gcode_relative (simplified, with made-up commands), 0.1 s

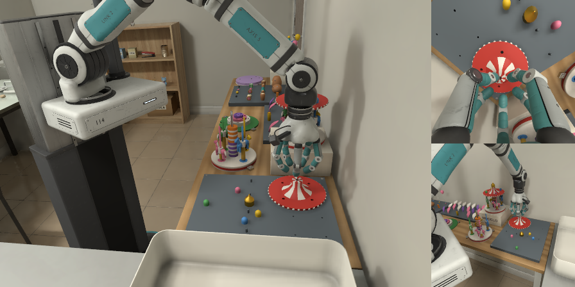R 633 215 85, -1 0 -100, -42 91 1, 37, tips 0 -27 147, 25 -9 146, 15 22 147, -16 21 146, -26 -8 146. Base. Camera 908 -453 533, -56 68 -46, 79 61 -7

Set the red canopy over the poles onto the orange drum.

G91 G1 X0.8 Y-0.6 Z-0.4 A0.1 B-0.2 C0.3 S37.0
